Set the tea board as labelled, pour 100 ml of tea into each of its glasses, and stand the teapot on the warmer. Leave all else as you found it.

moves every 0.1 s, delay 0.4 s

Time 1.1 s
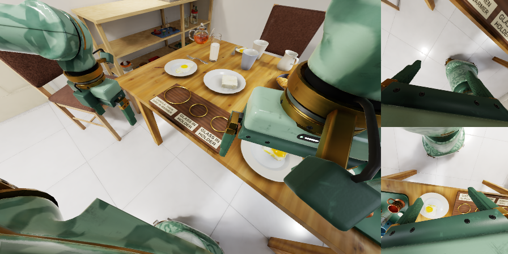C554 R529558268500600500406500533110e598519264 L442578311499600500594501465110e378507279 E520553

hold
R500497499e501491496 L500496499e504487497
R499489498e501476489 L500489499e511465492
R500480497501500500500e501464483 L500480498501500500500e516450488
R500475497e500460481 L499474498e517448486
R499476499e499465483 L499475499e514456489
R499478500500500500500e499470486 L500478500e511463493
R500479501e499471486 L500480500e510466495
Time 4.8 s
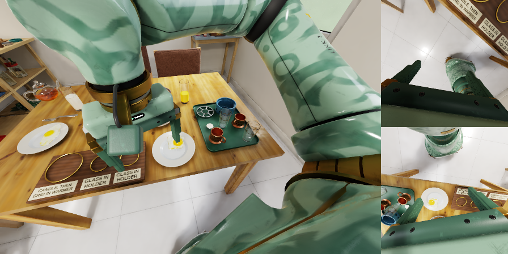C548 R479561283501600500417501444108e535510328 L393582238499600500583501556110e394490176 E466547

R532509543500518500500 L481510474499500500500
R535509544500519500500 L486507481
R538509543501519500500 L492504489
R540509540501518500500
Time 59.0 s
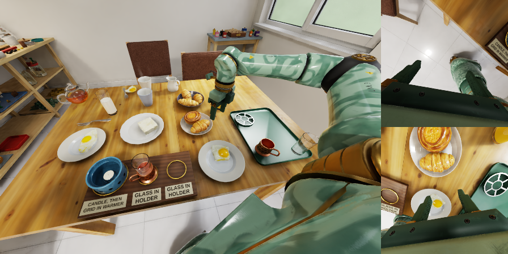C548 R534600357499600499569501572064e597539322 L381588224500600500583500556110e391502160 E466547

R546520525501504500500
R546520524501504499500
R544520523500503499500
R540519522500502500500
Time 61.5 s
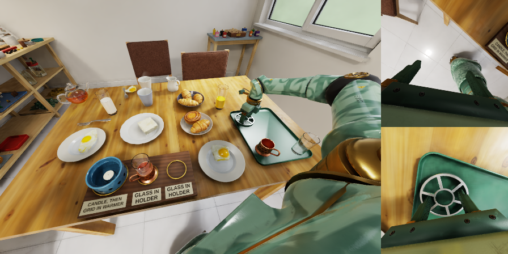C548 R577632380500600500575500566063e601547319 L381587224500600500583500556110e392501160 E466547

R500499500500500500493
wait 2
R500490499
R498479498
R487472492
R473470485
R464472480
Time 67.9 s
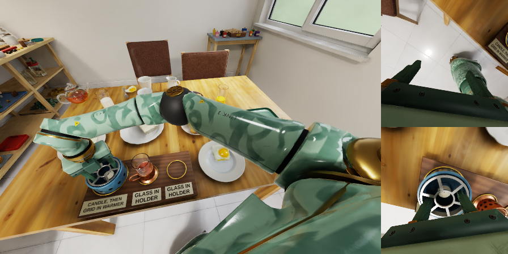C548 R422618296500600500575500566060e492550309 L381587224500600500583500556110e392501160 E466547

R535467513
R545473516
R550480517e545490531
R552487518500500499522
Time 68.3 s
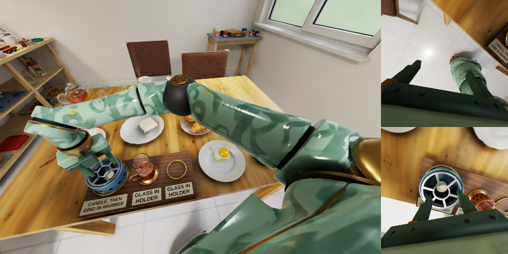C548 R427606298500600500575500566060e497543315 L381588224500600500583500556110e392501160 E466547

R553494519
R554498518
R554500518
R555500519
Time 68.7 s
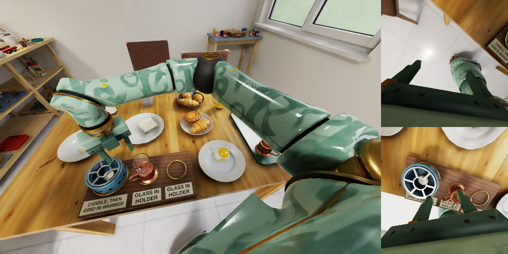C548 R444597304499600500575500566060e510538325 L381588224500600500583500556110e392502160 E466547

R555500519
R555500519
R554500519
R554500519
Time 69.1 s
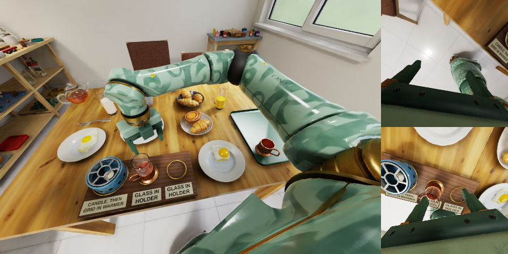C548 R469596313499600501575500566082e538537335 L381588224500600500583500556110e391502160 E466547

R554500518
R554500517
R555500516
R556501515
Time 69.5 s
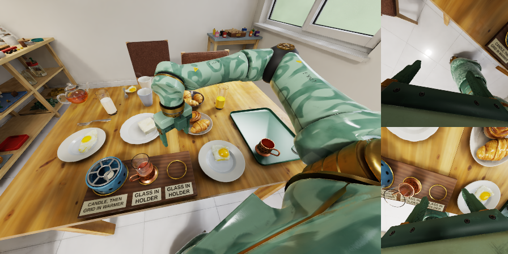C548 R492596322499600500575500566082e563536336 L381588224500600500583500556110e391502160 E466547

R556501514
R556500513
R557500511
R557500509
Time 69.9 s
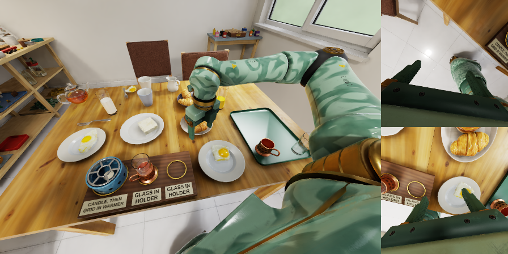C548 R512596328499600500575500566082e581537330 L381588224500600500583500556110e391502160 E466547

R557500507
R557500506
R558501504
R558501502e527512455
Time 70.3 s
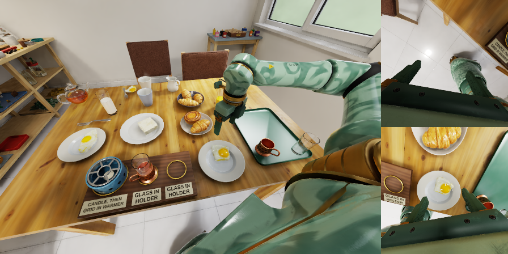C548 R535596333499600500575501566082e603540317 L381588224500600500583500556110e391502160 E466547

R557500500
R558500499
R558500498
R558500496e511501460
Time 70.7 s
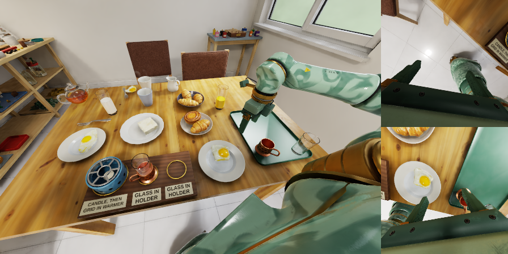C548 R559596335499600500575501566082e619544298 L381588224500600500583500556110e391502160 E466547

R558500494e508502462
R557500493
R557500492
R556500491
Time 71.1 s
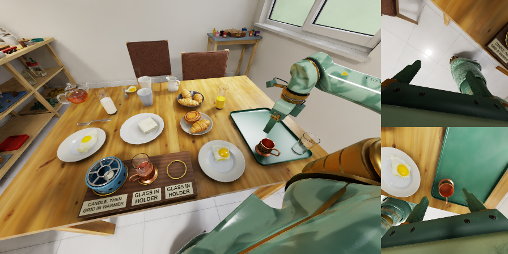C548 R583596335499600500575501566082e626546280 L381587224500600500583500556110e391501160 E466547

R555501491e501496478
R551502492
R536507494
R520511497
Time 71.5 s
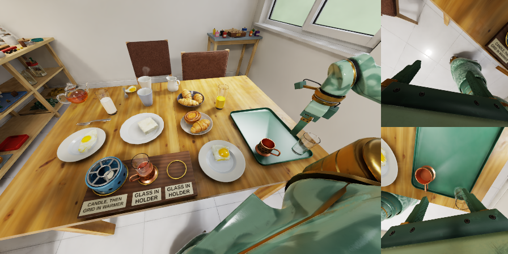C548 R610596331499600500575501566082e629544262 L381587224500600500583500556110e392501160 E466547

R508509499
hold
hold
hold
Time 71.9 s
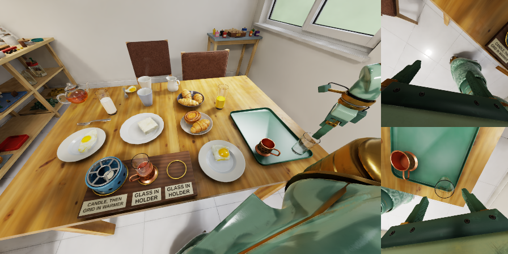C548 R625598329499600500575501566082e629544257 L381587224500600500583500556110e392501160 E466547

hold
hold
R500500499
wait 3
R498507499501500500500
R496515499
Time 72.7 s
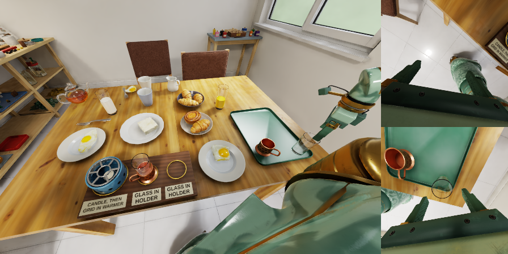C548 R626600329500600500575500566082e630544257 L381587224500600500583500556110e392501160 E466547

R496522499e499514500
R497526499
R499523500
R500516500
R500508500
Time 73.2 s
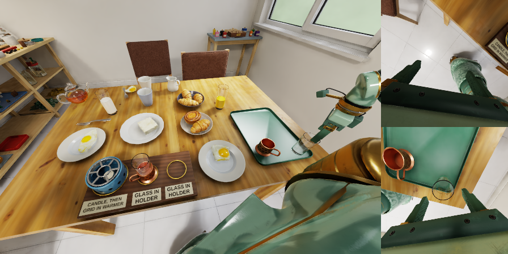C548 R625604329500600500575500566082e629547256 L381587224500600500583500556110e392501160 E466547

hold
hold
R500499499500500500472
hold
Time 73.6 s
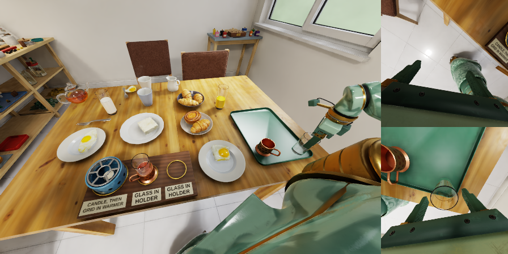C548 R624612328500600500575500566082e629550256 L381587224500600500583500556110e392501160 E466547

hold
R500500500
hold
R500500500500500500495
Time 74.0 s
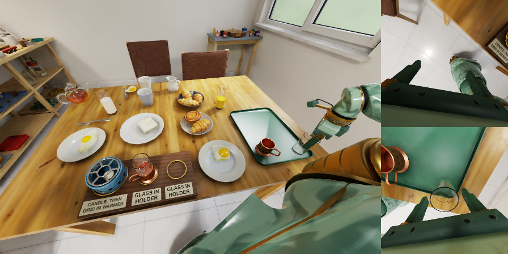C548 R624613328500600501575500566071e629550256 L381587224500600500583500556110e392501160 E466547

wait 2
R500490500
R499480500
R490472500e501491500
R478469500e501492502
R464472501e501493506
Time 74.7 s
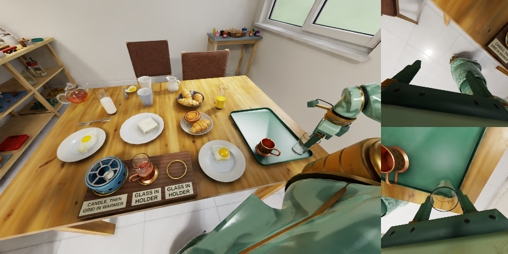C548 R624612328500600500575500566058e629550256 L381587224500600500583500556110e392501160 E466547

R455478501e500497513
R451481501
R450481501
R452482501
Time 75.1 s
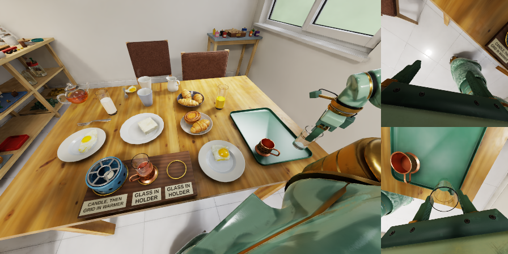C548 R618601329500600501575499566058e629547257 L381588224500600500583500556110e391502160 E466547

R456484501
R468494501e497504521
R482503501500500501500
R492504500
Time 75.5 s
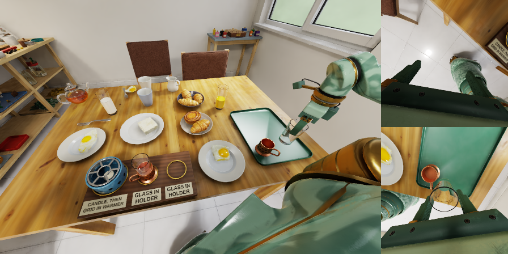C548 R597593329501600501575499566058e629545263 L381587224500600500583500556110e391501160 E466547

hold
hold
R500500500
R500501500
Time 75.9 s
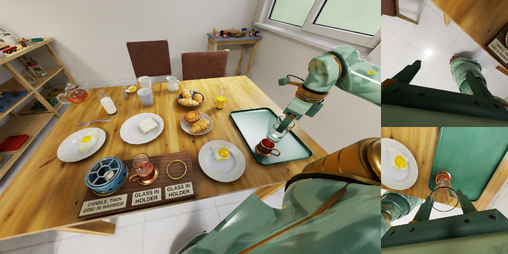C548 R586591329500600501576500566058e628546271 L381587224500600500583500556110e392501160 E466547

R499508500
R497516500
R497525500
R498530500
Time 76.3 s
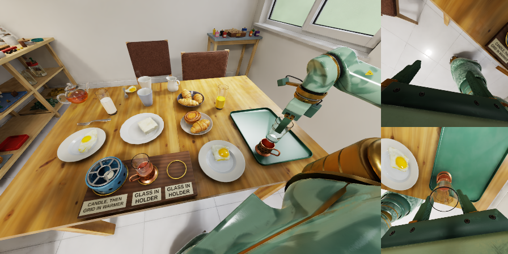C548 R585592329500600501576500566058e628546272 L381587224500600500583500556110e391501160 E466547

R500529500e500509498
R500525500e499509500
R500518499
R500512499500500500520
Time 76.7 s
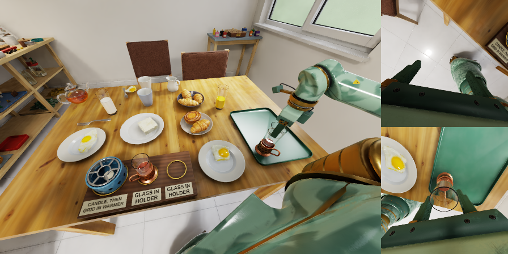C548 R584602329500600500575500566058e628548272 L381587224500600500583500556110e392501160 E466547

hold
hold
R501500500
hold
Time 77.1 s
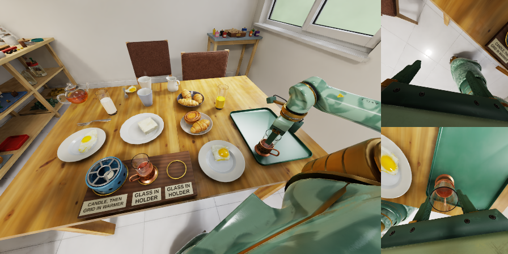C548 R584610329500600500575500566058e628550272 L381588224500600500583500556110e391502160 E466547

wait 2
R500507500
R499515500
R499522500
R500525500e498507504
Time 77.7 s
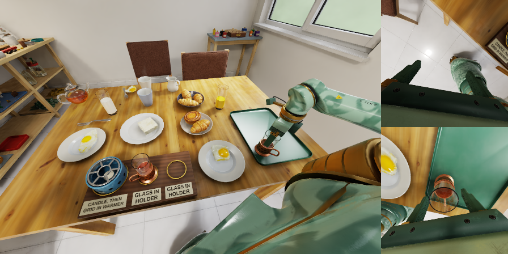C548 R584611330500600500576500566078e628550272 L381588224500600500583500556110e391502160 E466547

R500522500e498507504
R500515500500499500500e499504503
R500508500
R500502499500500500500
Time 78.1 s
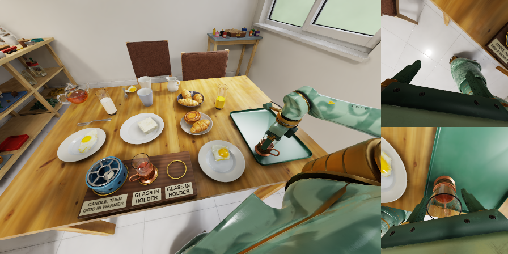C548 R584618329500600500576500566078e628551273 L381588224500600500583500556110e391501160 E466547

hold
R500499500500500500476
hold
hold
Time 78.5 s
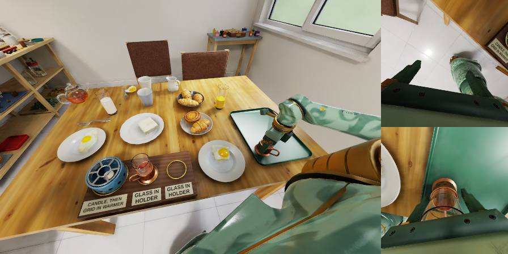C548 R584624330500600500575500566078e627553274 L381587224500600500583500556110e391501160 E466547

hold
hold
R500500499500500500495
hold
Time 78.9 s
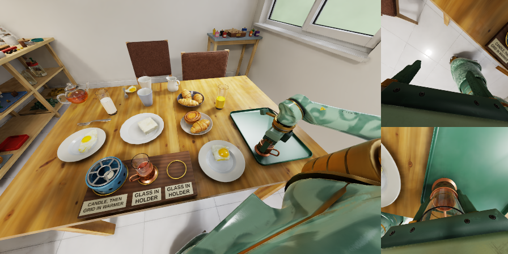C548 R584624330500600500575500566058e627553274 L381587224500600500583500556110e391501160 E466547

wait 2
R500490500
R498480501
R483475502
R466476505
R454483507e488498538
R448491508
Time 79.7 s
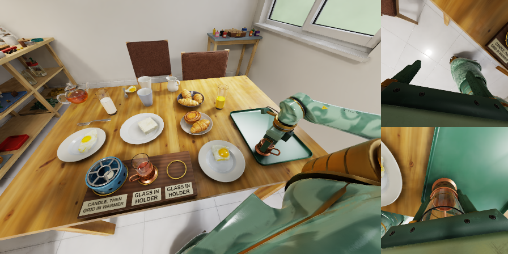C548 R584621329500600500575500566058e627552274 L381587224500600500583500556110e391501160 E466547

R446495507
R445495504
R445495499
R445496495e466480547
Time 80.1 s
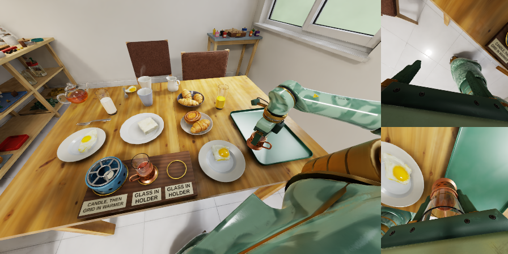C548 R569613332500600500575500566058e625549284 L381587224500600499583500556110e392501160 E466547

R446496490e461480543
R446496486e457482540
R448497481e453485536
R449496478e452488531
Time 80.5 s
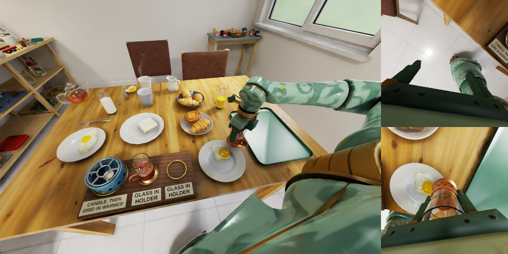C548 R542611332501600500575500566058e610542310 L381587224500600499583500556110e392501160 E466547

R450495475e449493527
R450496472e446495524
R452497470e446497520
R454496469e445498515
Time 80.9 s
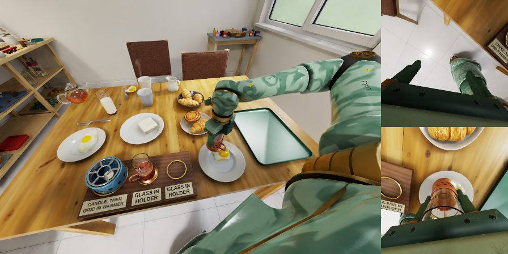C548 R523610326501600500575499566058e595537323 L381587224500600499583500556110e392501160 E466547

R457496469e446499510
R461497470e448501505
R472503478
R484509488
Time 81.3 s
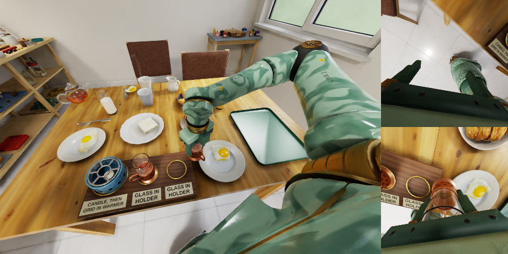C548 R502609314501600500575499566058e572534333 L381587224500600499583500556110e392501160 E466547

R493507496
hold
hold
hold
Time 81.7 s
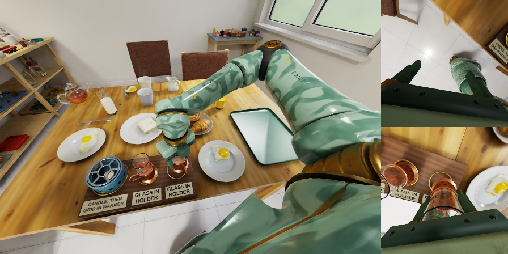C548 R488610303501600500575499566058e549536336 L381588224500600500583500556110e392501160 E466547

R499506501
R497513502
R497516501500500501500
R498516500
R499513501
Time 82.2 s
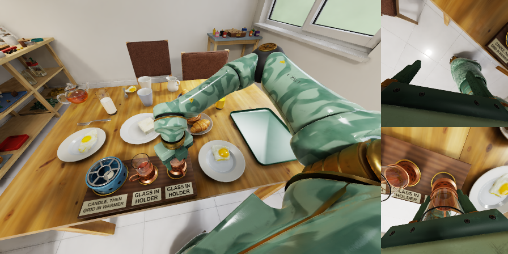C548 R487611303500600500575500566058e548537336 L381587224500600500583500556110e392501160 E466547

R500509500500500500520
R500504500
hold
hold
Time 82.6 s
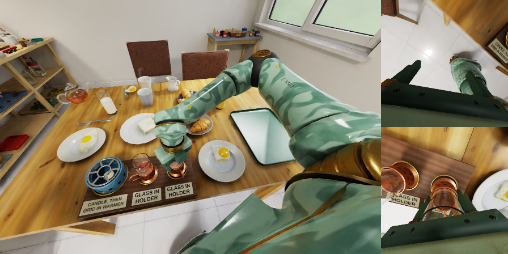C548 R486618304500600500575500566058e547540336 L381587224500600500583500556110e392501160 E466547

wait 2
R500491499 L493496497501500501482
R500480499 L486491495502500502500
R501466499 L481488493503499502500
R501457500 L479487492504499502500
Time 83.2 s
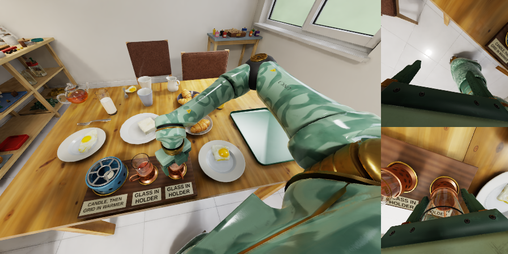C548 R486620304500600500575500566078e546542336 L381587224500600500583500556110e392501160 E466547

R502451501 L478487492504500503500
R506451503 L478487492503500503500
R519463512 L479486492503499503500
R532476522e544486494 L478486492504499503500
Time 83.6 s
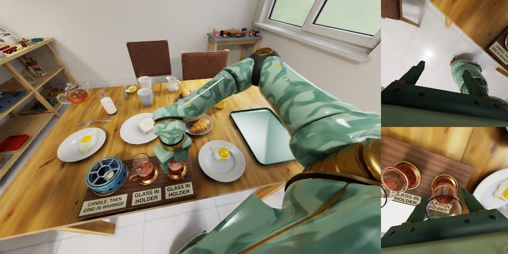C548 R486612304499600500575500566078e548537336 L376584222498600502583500556092e393502156 E466547

R541486526e553493491 L478486492504499503500
R544492527e555500488 L478486492503499502500
R546495526500500499500e553502485 L478486492503499502500
R547497524 L478487493503499503500
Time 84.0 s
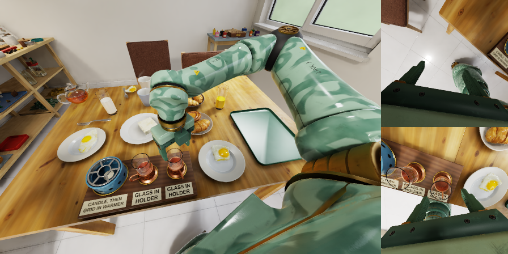C548 R489593306499600500575500566078e555527335 L367579219494600508582500557092e396503151 E466547

R548496523 L478487492503499503500
R549495522 L479487492504500503500
R550495520 L481489493503500503500
R550496518 L485491494502499502500
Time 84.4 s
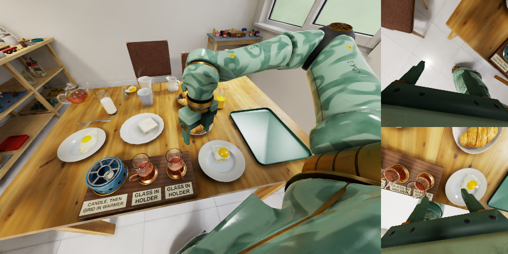C548 R507589318499600500575501566078e578526330 L357573216491599514582499558092e398504148 E466547

R548497517 L492494497
R544497515 L497497499
R535498511
R524498507
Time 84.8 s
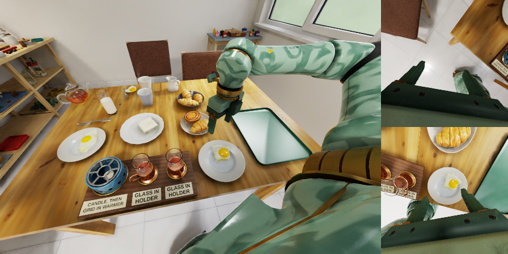C548 R527586327499600499575501566078e600532319 L348568212487597519581500558092e398506146 E466547

R513499504
hold
hold
hold
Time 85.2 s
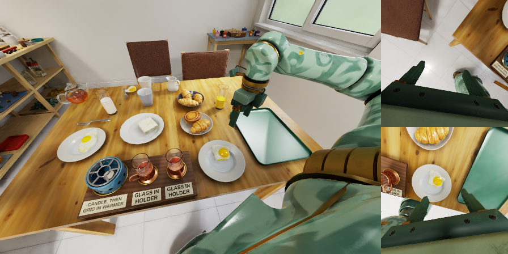C548 R545585333499600499575501566078e612541307 L345566212486597519581500559092e398506145 E466547

B500501499
B500504496
B500508493
B499513489
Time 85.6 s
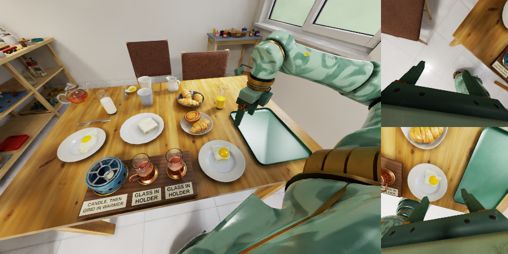C548 R548585334500600500575501566078e614542306 L346566212486597519581500559092e398506145 E466547

B499518484
B500522480
B500526477
B499530473
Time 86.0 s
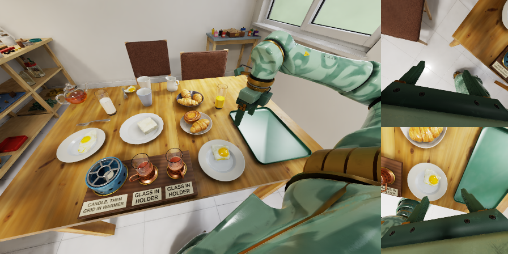C548 R548585334500600499575500566078e613542306 L346566212486597519581500559092e398506145 E466547

B499534470
B500538467
B500541463
B500545460
